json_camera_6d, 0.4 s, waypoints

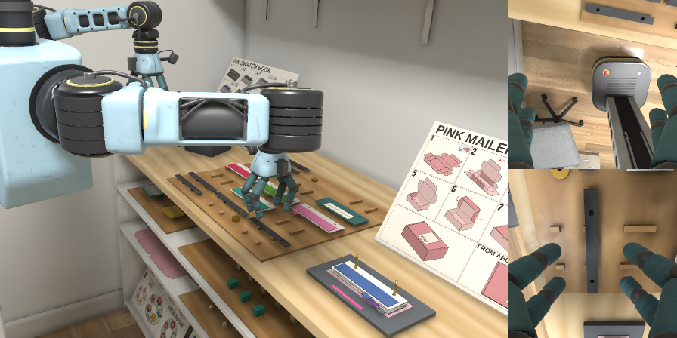R 33 83 1068, -4 93 36, 85 -16 51, 55, tips 19 -35 131, 19 35 131, -19 35 131, -19 -35 131. L -272 -166 1231, -4 93 36, 66 29 -69, 112, tips 19 66 131, 19 -66 131, -19 -66 131, -19 66 131. Base. Camera 538, 4 -93 -36
{"right": {"position": [0.033, 0.083, 1.068], "rotation": [-0.532, -0.321, 0.784, 0.846, -0.161, 0.508], "gripper": 0.055, "thumb": [0.019, -0.035, 0.131], "index": [0.019, 0.035, 0.131], "middle": [-0.019, 0.035, 0.131], "ring": [-0.019, -0.035, 0.131]}, "left": {"position": [-0.272, -0.166, 1.231], "rotation": [0.747, -0.213, 0.629, 0.663, 0.294, -0.688], "gripper": 0.112, "thumb": [0.019, 0.066, 0.131], "index": [0.019, -0.066, 0.131], "middle": [-0.019, -0.066, 0.131], "ring": [-0.019, 0.066, 0.131]}, "base": [0.000, 0.000, 0.000]}

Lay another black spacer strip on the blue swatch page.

{"right": {"position": [0.034, 0.101, 1.072], "rotation": [-0.532, -0.321, 0.784, 0.846, -0.161, 0.508], "gripper": 0.033, "thumb": [0.019, -0.025, 0.131], "index": [0.019, 0.026, 0.131], "middle": [-0.019, 0.026, 0.131], "ring": [-0.019, -0.027, 0.131]}, "left": {"position": [-0.272, -0.166, 1.231], "rotation": [0.747, -0.212, 0.630, 0.663, 0.293, -0.688], "gripper": 0.112, "thumb": [0.019, 0.066, 0.131], "index": [0.019, -0.066, 0.131], "middle": [-0.019, -0.066, 0.131], "ring": [-0.019, 0.066, 0.131]}, "base": [0.000, 0.000, 0.000]}
